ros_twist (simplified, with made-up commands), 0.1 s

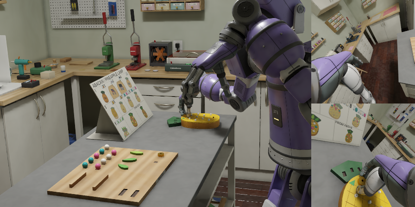R 16 -775 913, -1 1 -100, 7 -100 -1, 29, tips 16 25 124, 24 69 126, 6 69 125, -10 41 62. L 427 234 1281, 0 0 -100, -100 0 0, 96, tips 15 12 123, 21 -106 124, 4 -106 125, -13 -107 122. Base. Camera 954 1235 1569, -35 -90 -26, -93 37 -4

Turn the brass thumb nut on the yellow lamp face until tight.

right_twist: {linear: {x: -0.002, y: 0.004, z: -0.004}, angular: {x: 0.01, y: 0.01, z: 1.92}}
right_gripper: {position: 0.030}
right_thumb: {thumb_x: 0.000, thumb_y: 0.000, thumb_z: 0.000}
right_index: {index_x: 0.000, index_y: 0.000, index_z: 0.000}
right_middle: {middle_x: 0.000, middle_y: 0.000, middle_z: 0.000}
right_ring: {ring_x: 0.000, ring_y: 0.000, ring_z: 0.000}
left_twist: {linear: {x: 0.000, y: 0.000, z: 0.000}, angular: {x: 0.00, y: 0.00, z: 0.00}}
left_gripper: {position: 0.096}
left_thumb: {thumb_x: 0.000, thumb_y: 0.000, thumb_z: 0.000}
left_index: {index_x: 0.000, index_y: 0.000, index_z: 0.000}
left_middle: {middle_x: 0.000, middle_y: 0.000, middle_z: 0.000}
left_ring: {ring_x: 0.000, ring_y: 0.000, ring_z: 0.000}
cmd_vel: {linear: {x: 0.000, y: 0.000}, angular: {z: 0.00}}
